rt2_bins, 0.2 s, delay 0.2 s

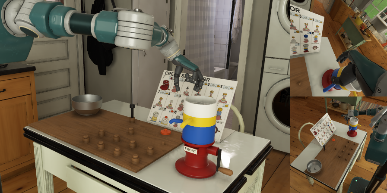R 489 -488 1057, 0 -1 -100, 59 -81 1, 55, tips 15 13 125, 23 81 125, 6 85 125, -10 40 66, -21 39 60. Camera -517 -962 1329, 80 53 -27, 56 -83 2

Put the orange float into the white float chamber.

0 144 147 101 129 127 134 157 128 128 128 128 128 128 128 128 128 128 128 128 128 128 128
